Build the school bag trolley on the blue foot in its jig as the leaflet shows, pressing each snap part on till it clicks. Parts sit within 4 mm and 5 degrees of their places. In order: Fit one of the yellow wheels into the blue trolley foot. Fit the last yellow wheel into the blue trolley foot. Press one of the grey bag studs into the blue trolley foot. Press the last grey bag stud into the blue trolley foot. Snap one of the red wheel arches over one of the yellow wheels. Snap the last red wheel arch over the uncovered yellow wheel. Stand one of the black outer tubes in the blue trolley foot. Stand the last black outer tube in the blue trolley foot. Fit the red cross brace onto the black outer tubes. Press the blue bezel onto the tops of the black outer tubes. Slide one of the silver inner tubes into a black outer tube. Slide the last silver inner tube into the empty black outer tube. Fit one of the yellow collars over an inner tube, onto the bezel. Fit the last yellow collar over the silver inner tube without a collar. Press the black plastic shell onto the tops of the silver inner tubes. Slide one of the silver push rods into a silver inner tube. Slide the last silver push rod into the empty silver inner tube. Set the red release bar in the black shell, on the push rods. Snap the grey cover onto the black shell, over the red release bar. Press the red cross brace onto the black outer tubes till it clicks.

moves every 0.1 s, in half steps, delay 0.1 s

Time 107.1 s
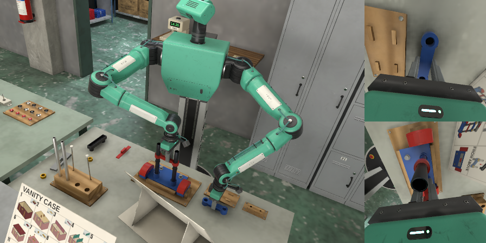C533 R506744526500600500453500411013e421660552 L566784494499600501452501412027e637673520

R498514502
hold
hold
R498500502
R498500502500500500515
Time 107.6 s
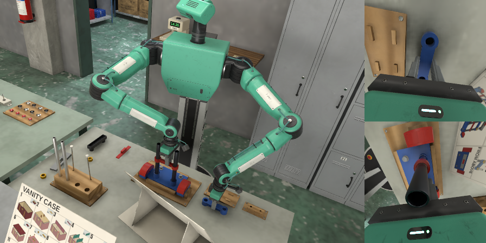C533 R506748526500600499454499411013e422662552 L566784494499600501452501412027e637673520

hold
hold
hold
R500490502 L498494502
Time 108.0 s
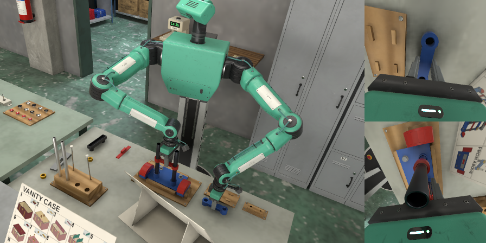C533 R506749526500600499453499411028e422662552 L566784494499600501452501412027e637673520

R500464502 L490466499
R498434502 L477434495
R499414504 L459420494e486466484
R499412504 L441420494e468468476
